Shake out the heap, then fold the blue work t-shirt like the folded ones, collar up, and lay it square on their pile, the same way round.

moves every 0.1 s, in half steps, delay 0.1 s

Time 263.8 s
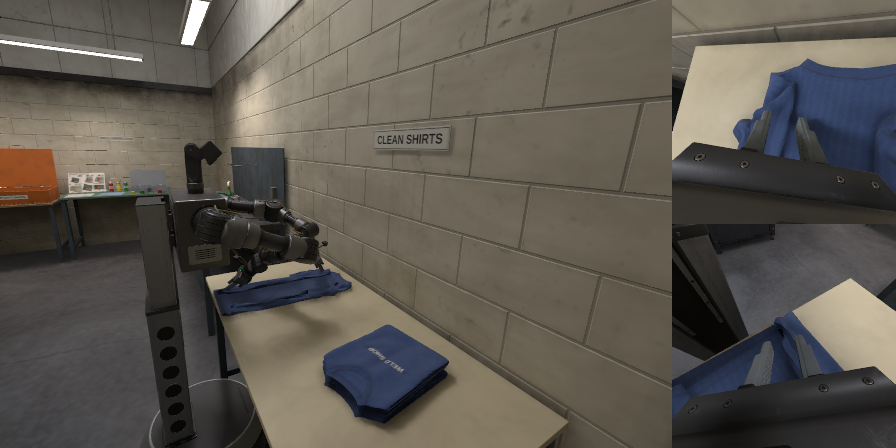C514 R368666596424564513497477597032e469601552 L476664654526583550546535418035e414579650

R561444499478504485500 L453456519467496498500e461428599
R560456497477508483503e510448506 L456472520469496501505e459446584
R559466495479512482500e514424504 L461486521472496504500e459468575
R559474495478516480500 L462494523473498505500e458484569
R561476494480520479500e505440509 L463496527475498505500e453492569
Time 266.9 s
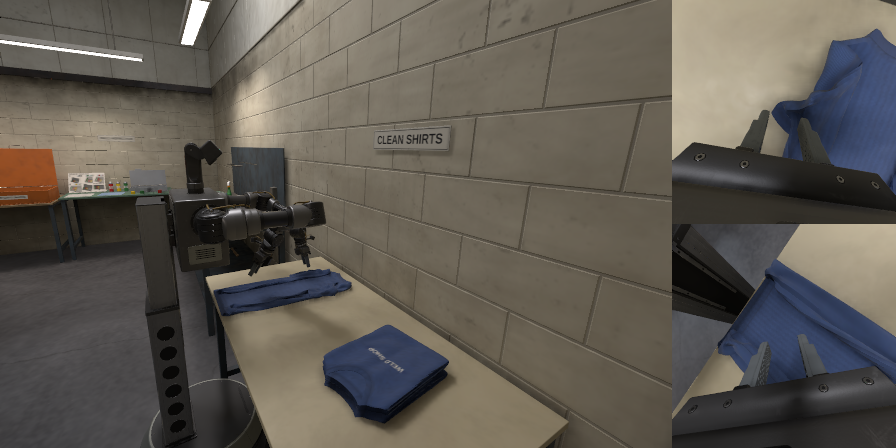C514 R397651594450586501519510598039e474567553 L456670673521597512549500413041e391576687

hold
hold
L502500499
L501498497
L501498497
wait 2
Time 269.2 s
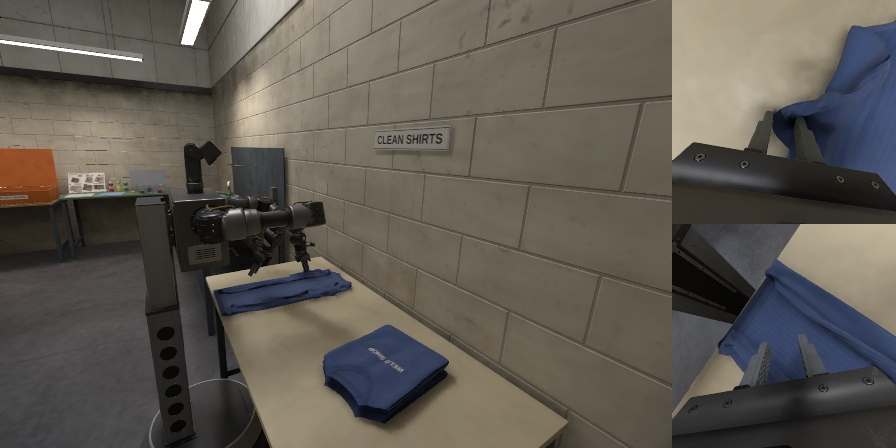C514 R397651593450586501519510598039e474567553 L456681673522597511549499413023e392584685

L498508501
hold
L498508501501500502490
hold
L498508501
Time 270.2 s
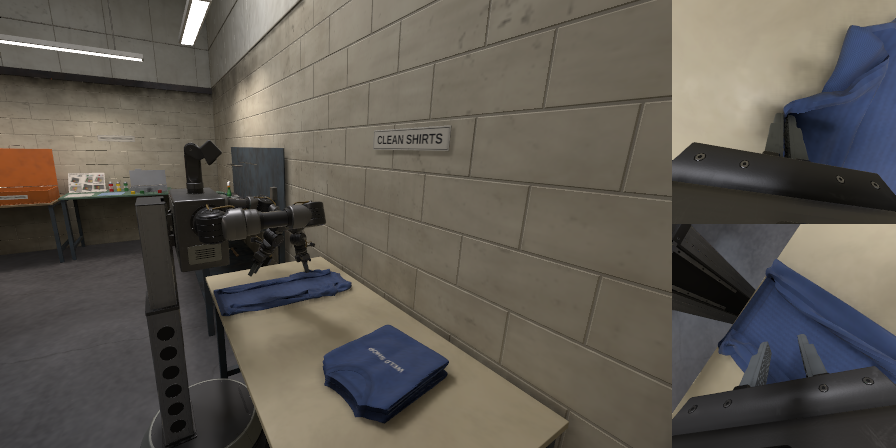C514 R397651593450586501519510598039e474567553 L456681673522597511549499413004e392584685

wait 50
L500488496
L503468489
L509452484
L514446479
L515450473504500503500e523464480
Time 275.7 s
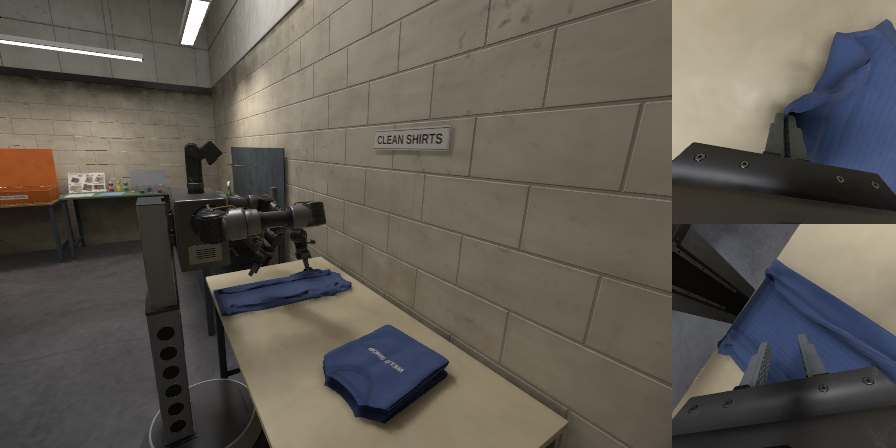C514 R397651594450586501519510598039e474567553 L458674670522597512549500413004e393579685

L516454471507500505500e531464469
L517460468510500506500e540466457
L519462464511500508500e540472453
L520468462511500508500e543478445
L520474462510500506500
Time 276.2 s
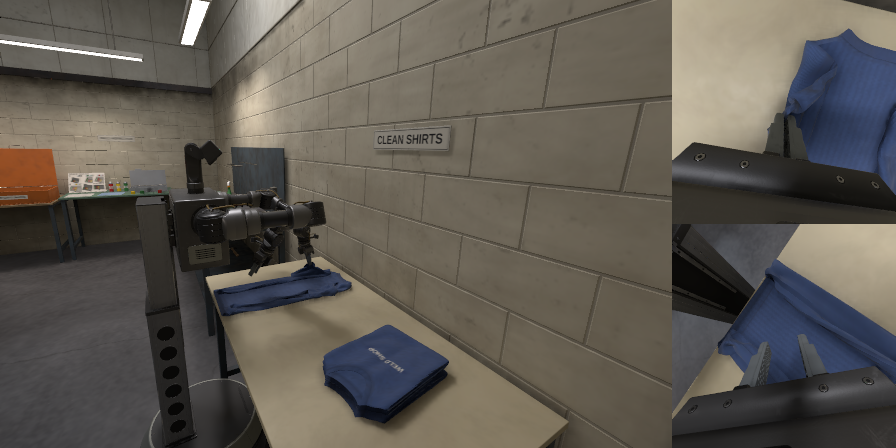C514 R397651593450586501519510598039e474568553 L462664662517597519548508413004e402572675

L513480474
L503496489504500503500
hold
hold
hold
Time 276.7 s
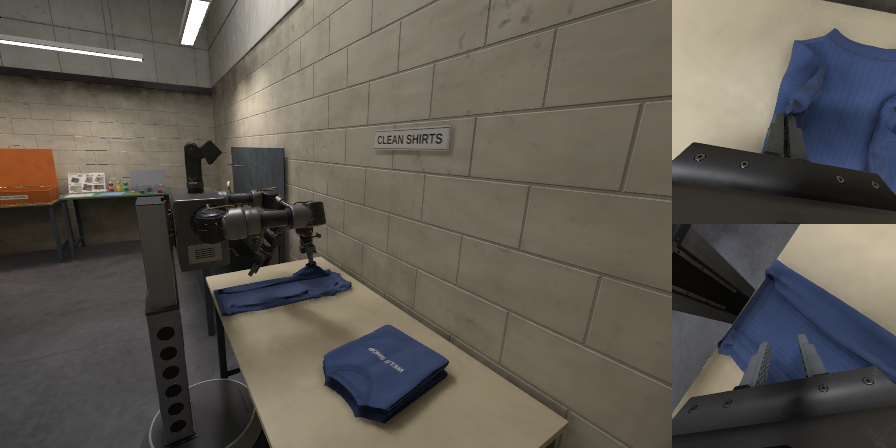C514 R397651594450586501519510598039e474567553 L464662659515596522548512413004e405570670

hold
hold
hold
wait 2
L509492484504500500500
L517484468509500500500
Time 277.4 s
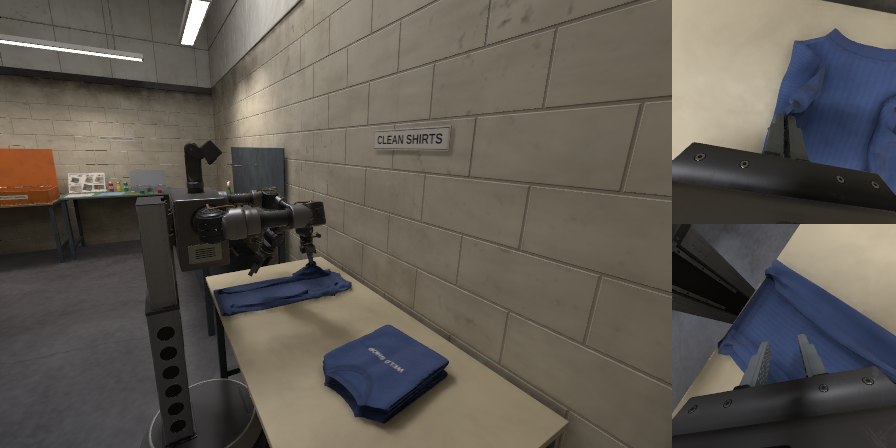C514 R397651594450586501519510598039e474567553 L464662659515596522548512413004e405570669

L522482453512500500500
L523488451513500502500e534486433
L524494453513502502500e535488426
L525498454512502500500e531492428
L523504455512502500500e527504433
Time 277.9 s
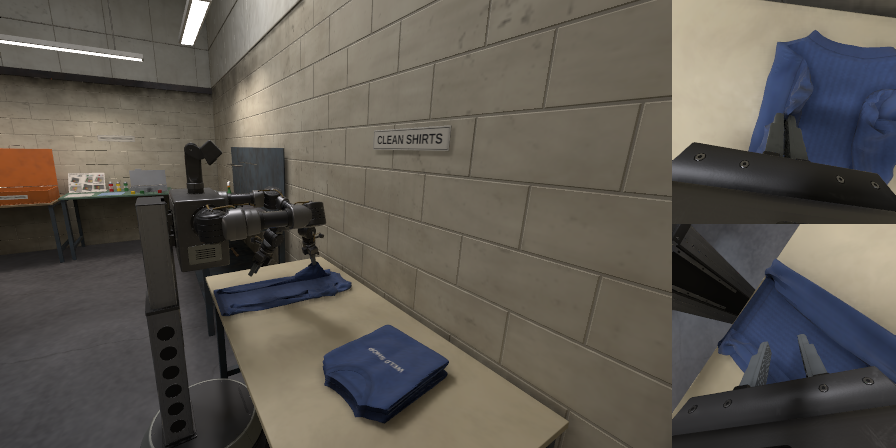C514 R397651593450586501519510598039e474567553 L469659648515594531548521415004e413568653

L522514456511502499500e524514432
L520522457511502499500
L521524459511500499500
L519530460511500499500
L517532465511502499500
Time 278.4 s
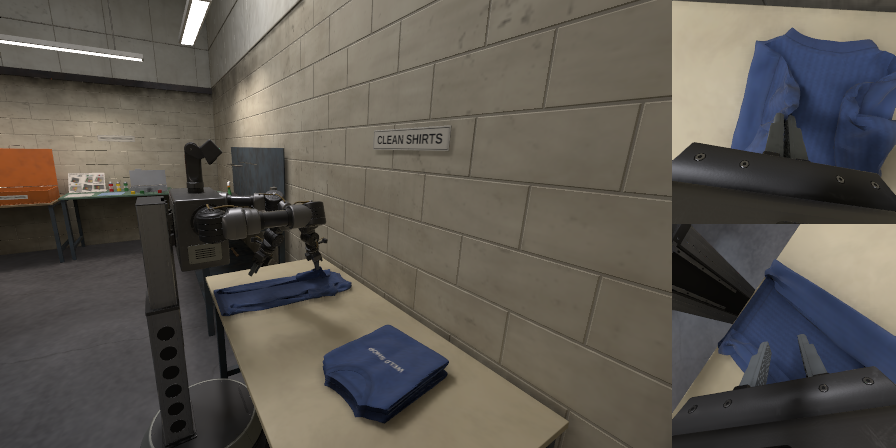C514 R397651594450586501519510598039e474567553 L474663638515591539547528416004e418573636

L515538469509502500500
L516540471509502500500e501556436
L516538475508502498500e493568454
L514534476505502497500e489580467
L506530490504500500500e485576481
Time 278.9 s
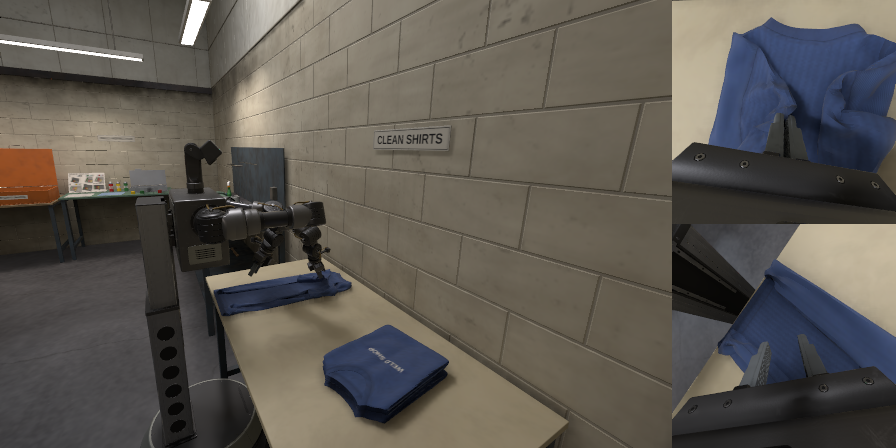C514 R397651593450586501519510598039e474567553 L479672631517588545546533418004e418588623

L496524500504500503500
hold
hold
hold
hold
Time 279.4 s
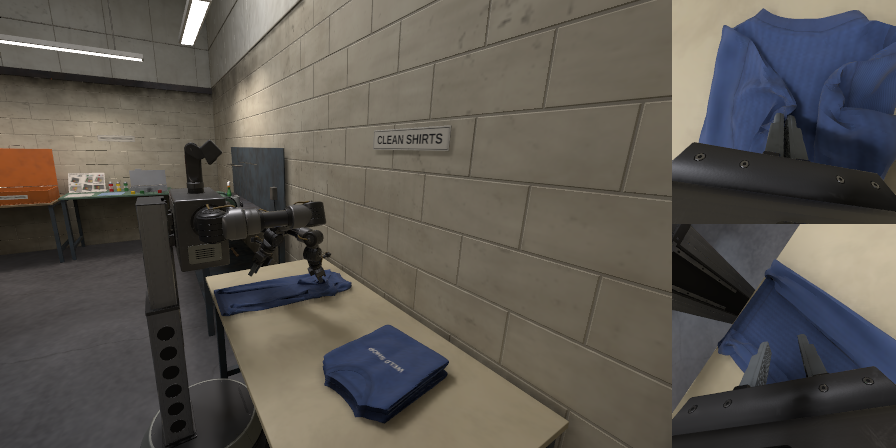C514 R397651594450586501519510598039e474567553 L478676630516587546546535418004e416594622

hold
hold
hold
R526496488495514496500 L498506501
R552494478488528491500 L496512502500500500510
R571492472484536488500 L498510501
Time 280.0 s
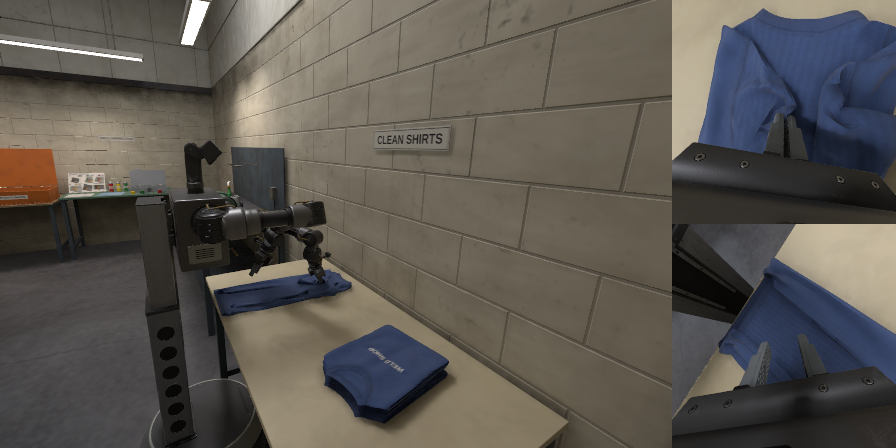C514 R402650592452588502528513595039e476566549 L478677630516587546546535418004e416594622

R570494473484536488500 L503502496500500500520
R569494476484536488500 L503496496
R568494479484536488500 L501492497
R566494482484534488500 L497480495496500497500
R566496487484534488500 L495466491494500497500e502490540
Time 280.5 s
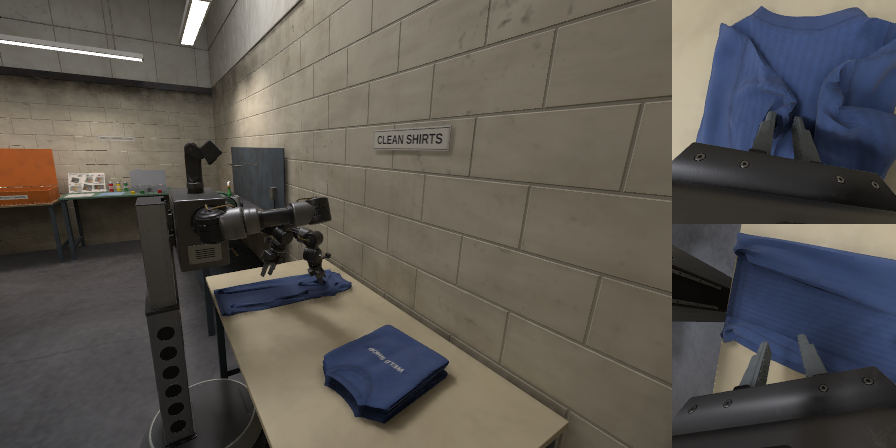C514 R419649586462592504556520580039e480560538 L478675629517587546546534418024e416594622

R565498489484536488500 L495456491493500495500e503482546
R564498492484536488500 L494454497491500496505e507460542
R561498494484536488500 L484448513486500496500e504436571
R558500498486536487500 L471444530482498496504e491430605
R555500504489538488500 L459448550479498495500e477434629
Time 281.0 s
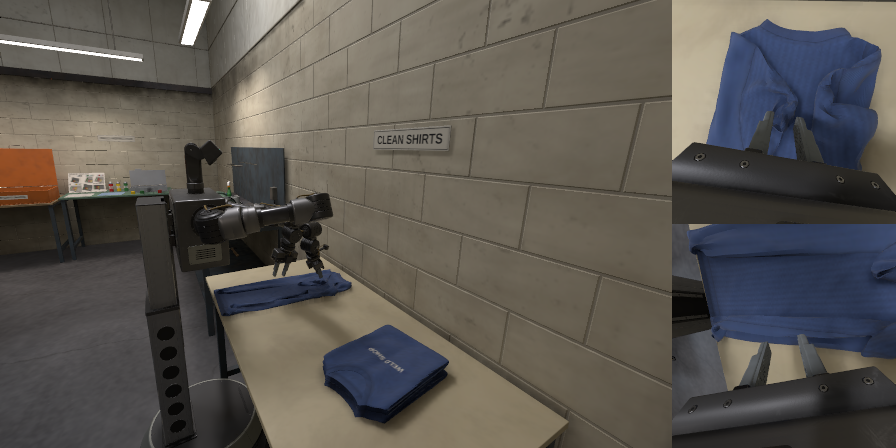C514 R434648584472596502579522557039e481555534 L476664630521590538547524415032e416583639

R553502510492538489500 L453456560479498495503e467438627
R551502511494538489500e501490490 L449468569480498497500e457436622
R552502508495538491500e498492496 L444474569480498497503e447434616
R554502507497540490500 L440482574481500499500e438436612
R552504508496540489500 L437488573483500498500e431456606
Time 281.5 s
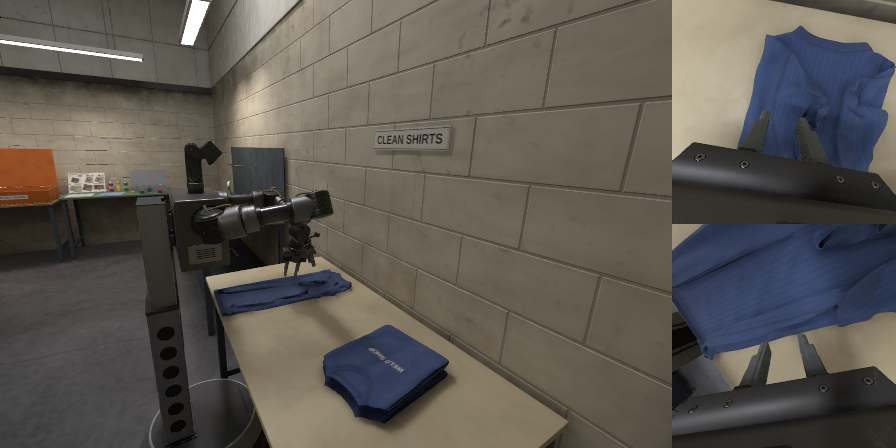C514 R447649586481598504595518526039e481554532 L463656646524594523549509413038e406568668

R553504510494538489500 L437494576483500498500e423478604
R553502514494538489500 L441494571485500497500e425488591
R551504513494538489500 L461500549e448498558
R548504512496540489500 L484498520496500500503
R545504512496540489500
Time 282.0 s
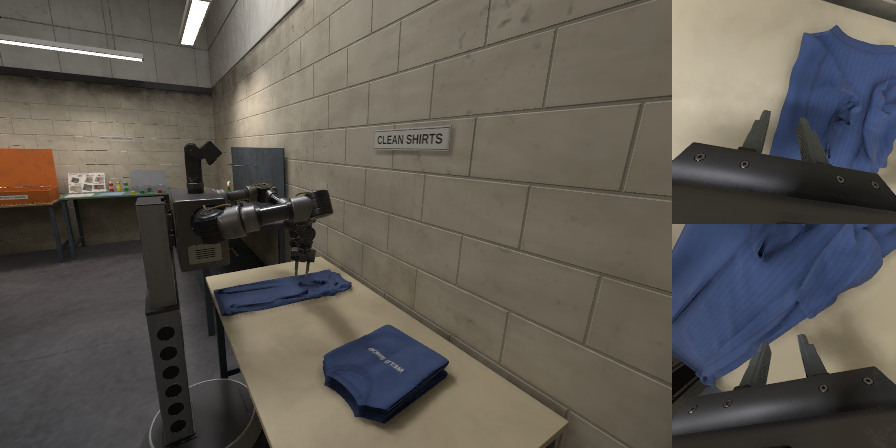C514 R459650589491599504599509493039e481554533 L452655660525596514549499413038e392565686

R544506510496540489500
R542506514497538490500
R536506519498538492500
R535508522501538493500
R535510522503540494500
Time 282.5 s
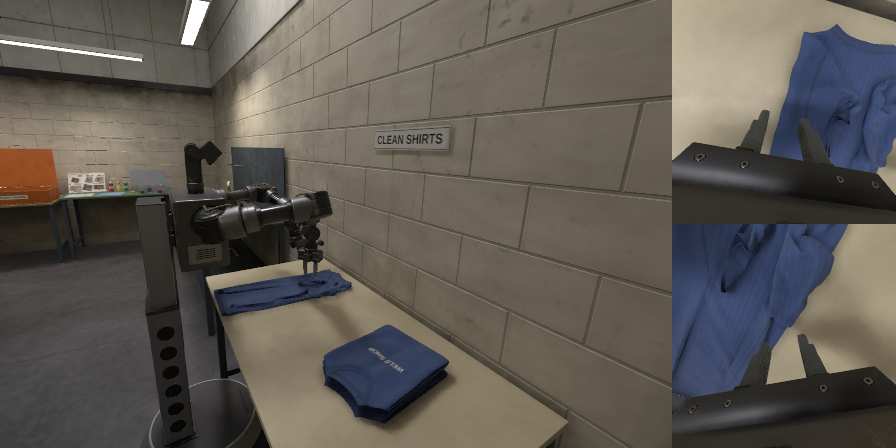C514 R469651593500600504592502461039e480555536 L452654660525596513549499413041e392565686

R535514522503540494500
R532514526503540494500
R529516528505540493500
R525518529506540494500
R523520529506540494500
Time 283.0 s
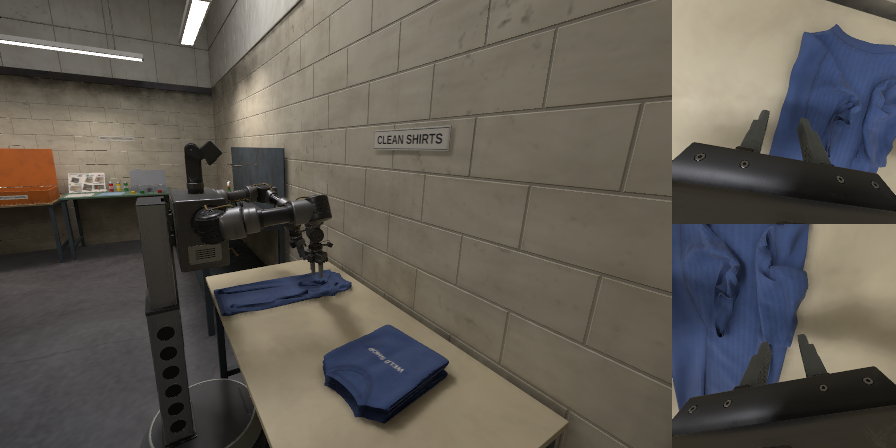C514 R477655599506600506574500432039e480560540 L452654660525596513549500413041e392565686

R523520529505540493500
R517522527505540493500
R513522527506536494500
R506514519503524496500
R503506510
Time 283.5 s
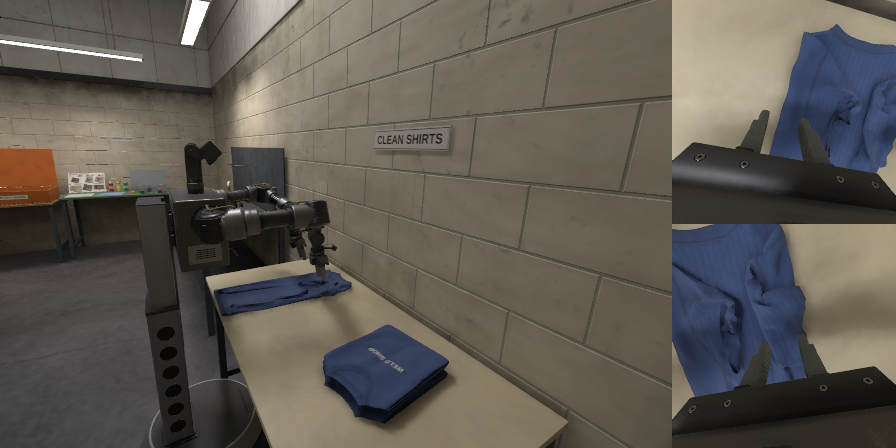C514 R481660605512599507550500413039e478566546 L452655660525596513549500413041e392565686

hold
hold
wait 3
R502498499
hold
hold
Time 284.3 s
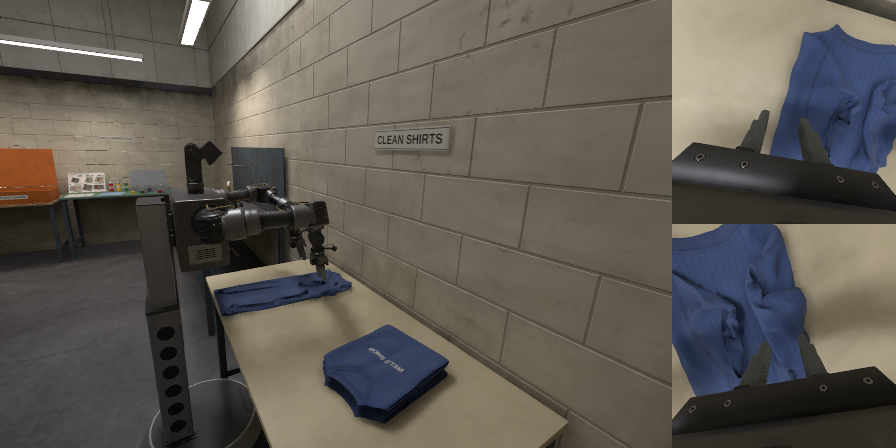C514 R481660606513599507549499413039e477566546 L452654660525596513549500413041e392565686

hold
R491524496e502510499
R484550493e502528504
R480568488e498542505
R485566490
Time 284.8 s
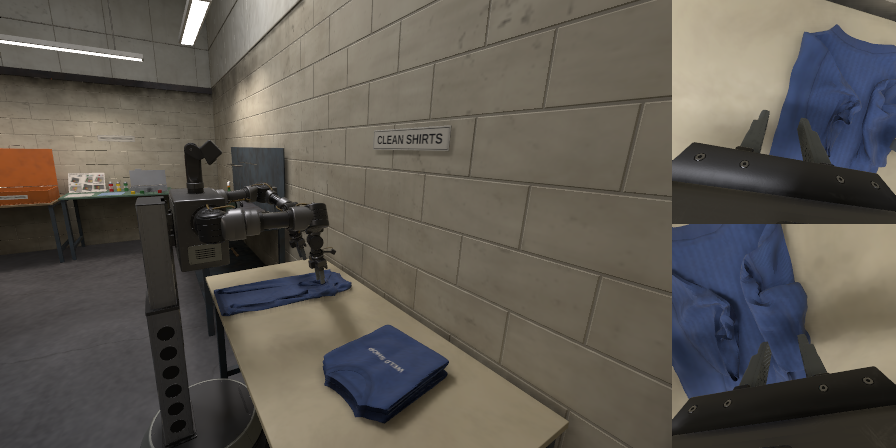C514 R479668604513599507549499413039e477570547 L452654660525596513549500413041e392564686

R492550493
R496534497
R498520501
R497518499
hold
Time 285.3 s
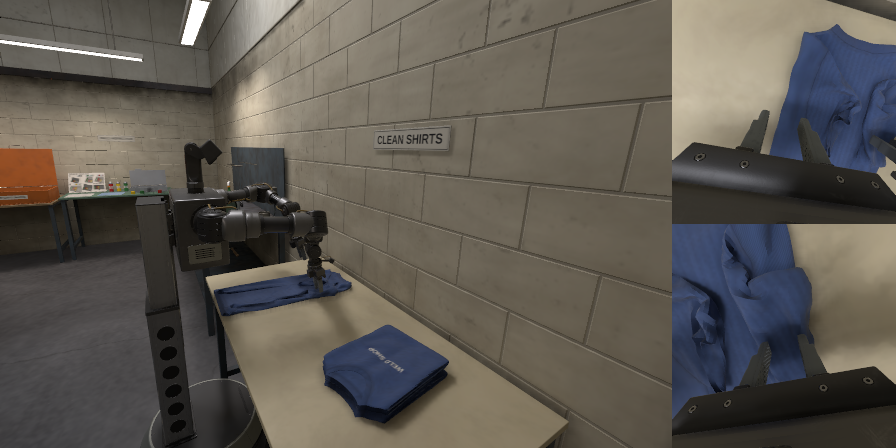C514 R478677604513599507549499413039e477577547 L452654660525596513549500413041e392564686

hold
hold
R500500500502500499490
hold
hold
hold
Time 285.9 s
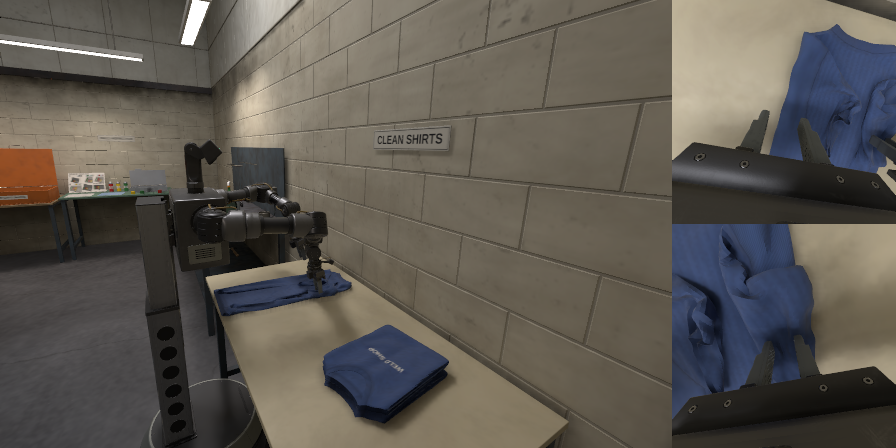C514 R478677604513599507549500413029e477577547 L452654660525596513549500413041e392564686

R500500500500500500490
hold
hold
hold
R499500503500500500491
hold
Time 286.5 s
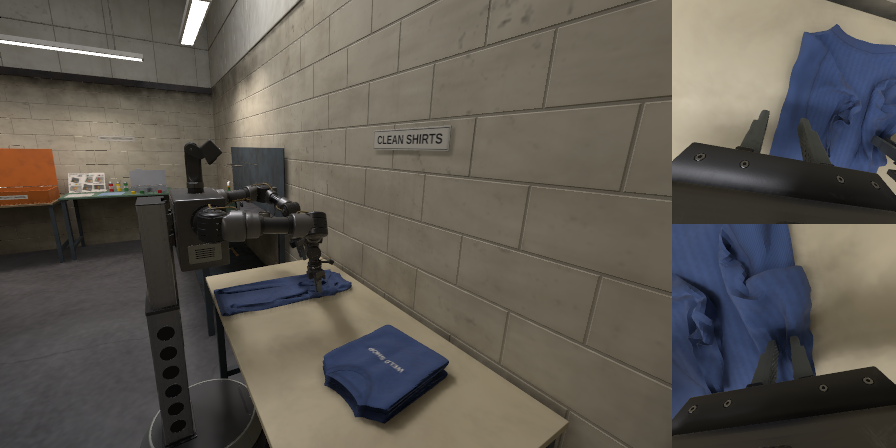C514 R478677604513599507549500413012e477577547 L452654660525596513549500413041e392564686

hold
hold
R500500500500500500495
hold
hold
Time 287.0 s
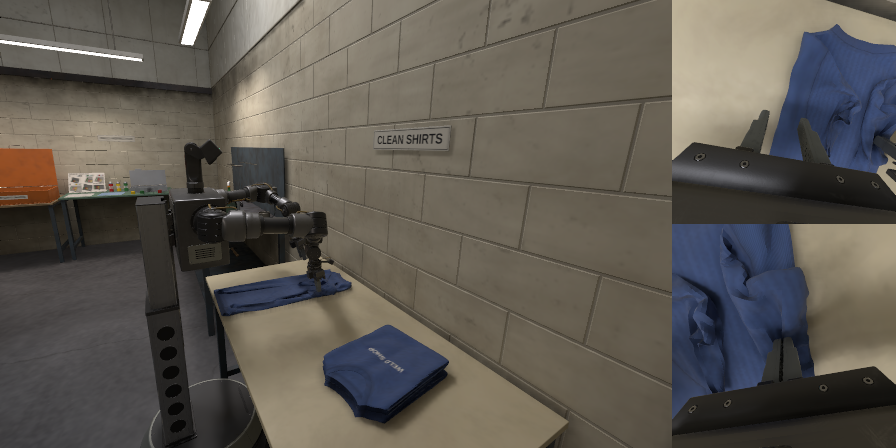C514 R478677604513599507549500413000e477577547 L452654660525596513549500413041e392564686

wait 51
R498478496500500500509
R496458493501500502522
R491456484508500507500
R484472470515500515526
R480486459520500521500
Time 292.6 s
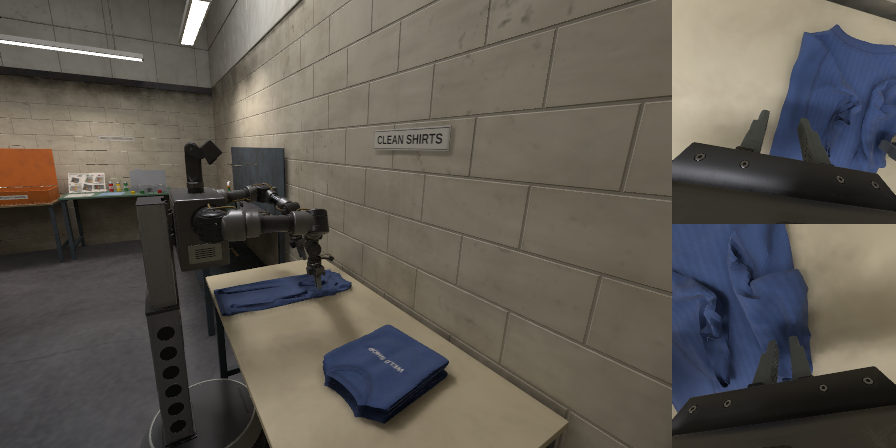C514 R476671602511599510549504413029e480573540 L452655660525596513549499413041e392564686

R478492455524498523500
R476508461523498521500
R478518473519500517500
R485528485511500512500
R493526495507500508503
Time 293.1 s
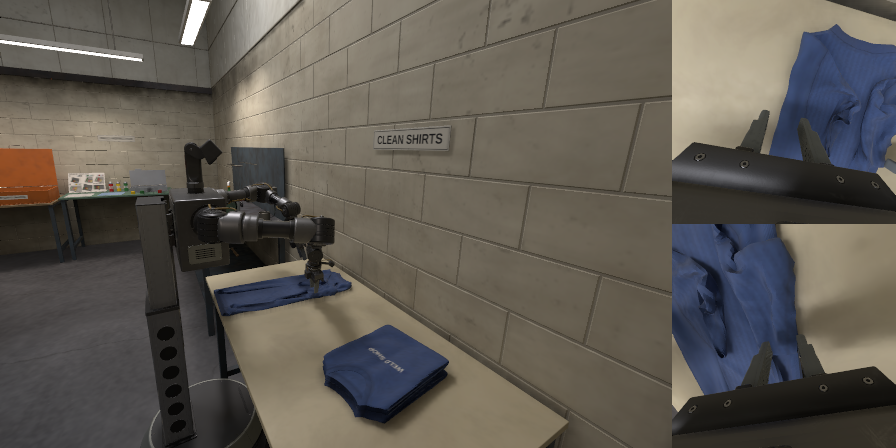C514 R471672593495596527547526416035e485579519 L452654659525596514549500413041e392564686

R498526501
R498522501
R498514501
R500506500502500499490
R499502503
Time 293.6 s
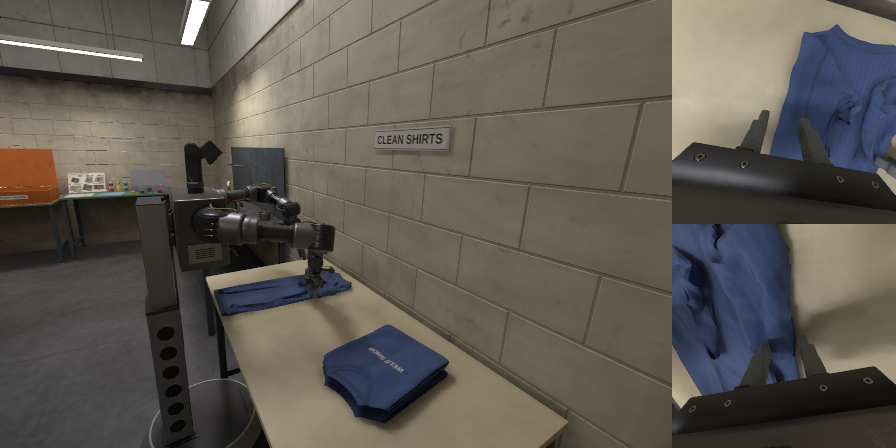C514 R471677593492595529547529417038e484582519 L452654660525596513549500413041e392564686

R497502504500500500481
R497500506
R497500506500500500490
R496500505
R496500505500500500495
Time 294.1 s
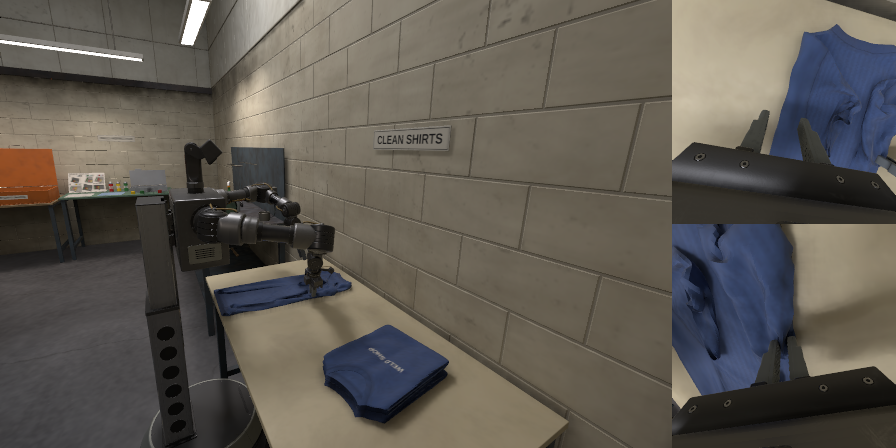C514 R470677594493595530547529417009e484583520 L452655660525596513549500413041e392564686

R496500505
R497502506
hold
hold
R500498500500500500490
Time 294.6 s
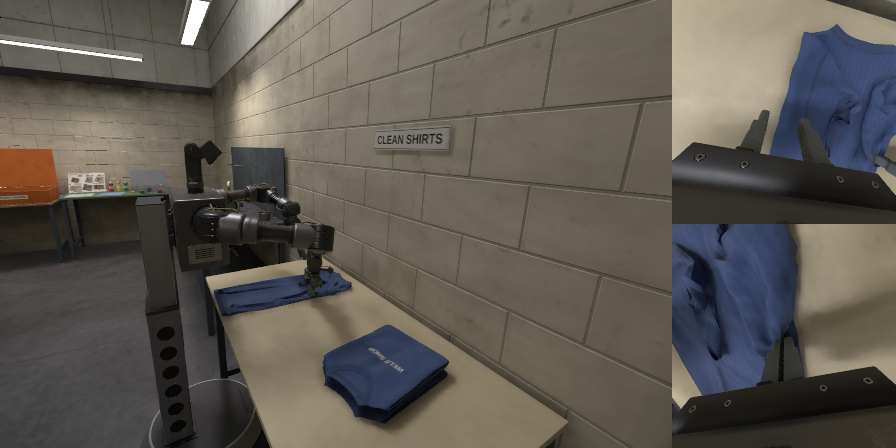C514 R469677596493595529547529417003e484583521 L452655660525596513549500413041e392564686

hold
hold
hold
R497484506494500497500e499480523
R495466512489500492500e497458545
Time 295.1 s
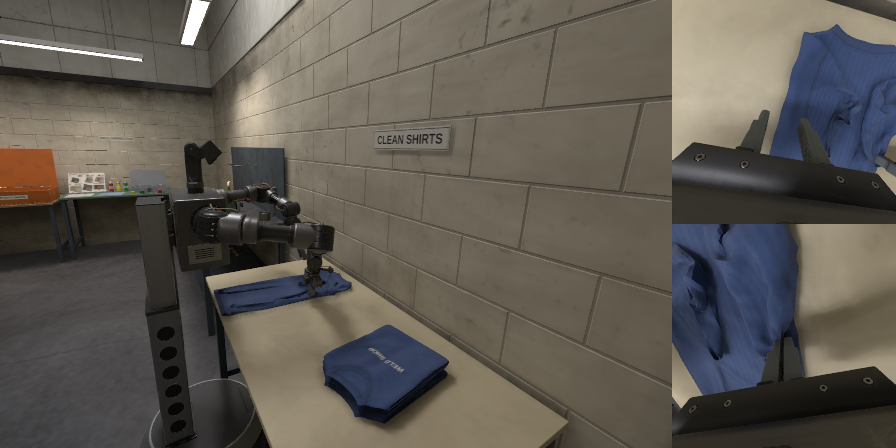C514 R469677596493596528547528416003e484582522 L452655660525596514549500413041e392564686

R491458521484500491500e492454564
R487464526481500490500
R483472535481500490500
R483480535483500489500
R488488525
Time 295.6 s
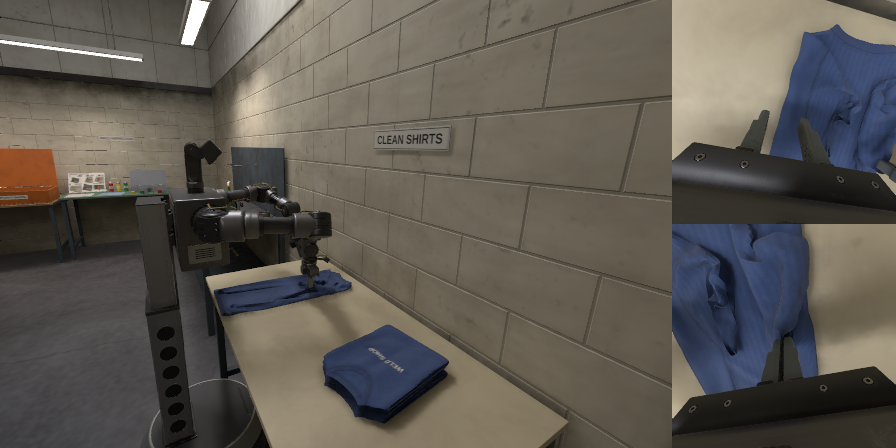C514 R466669602501599515549512414003e480573539 L452655660525596513549500413041e392564686

hold
hold
hold
hold
hold
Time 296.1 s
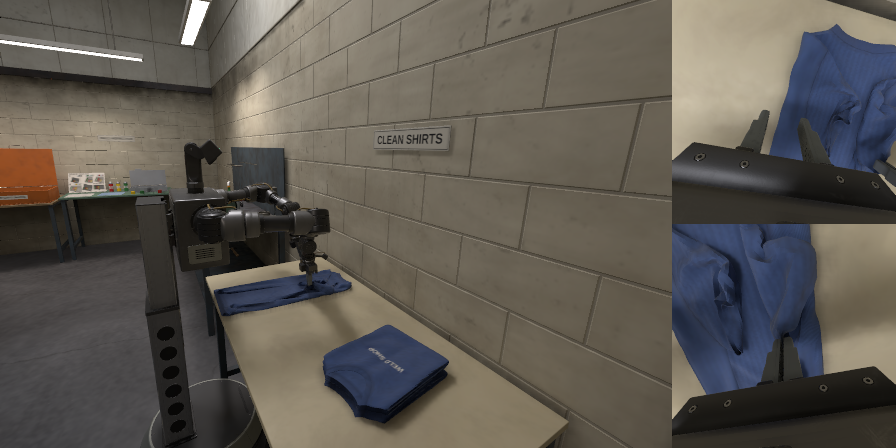C514 R466668604502599513549510413003e479572542 L452654659525596514549500413041e392564686

hold
R498500501
hold
hold
hold
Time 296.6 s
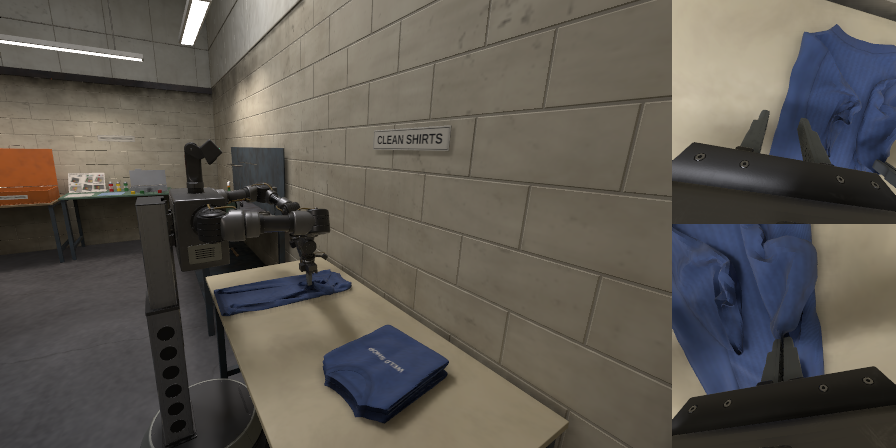C514 R466668604502599513549510413003e479572542 L452654660525596513549500413041e392564686

R493498516488500495500
R482496530480500488500
R476496543473500485500
R474498544473500485500
R476506543476500486500e424490608 Le500502500
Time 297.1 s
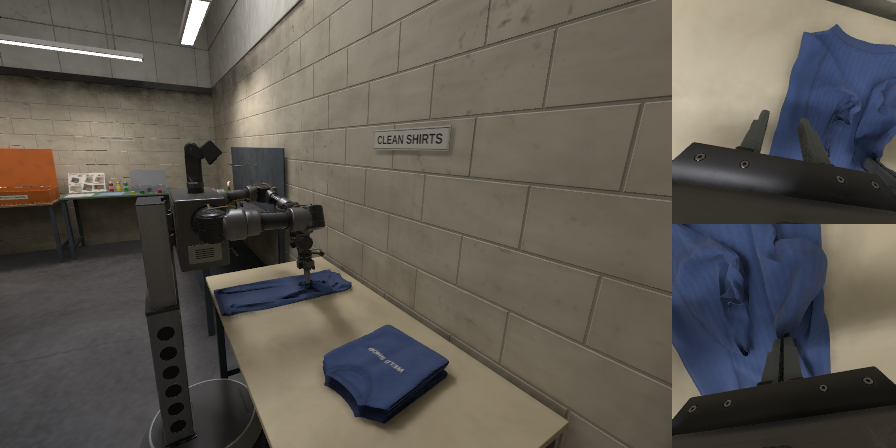C514 R462668611510600498549494413003e470571560 L452655660525596513549500413041e392564686

R479516537479500486500e420492599
R480524534480500488500
R482526530483500489500
R486520521489500492500
R496510509495500496500
